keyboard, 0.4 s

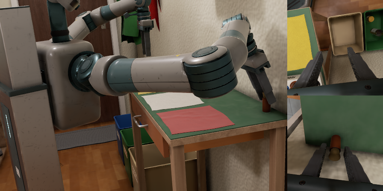R 371 348 1073, 39 91 9, -22 0 98, 43. L -9 268 1723, 0 100 0, -22 0 98, 60. Base. Camera 1176, -2 27 96, 100 9 0

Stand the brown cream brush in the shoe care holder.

R> f5
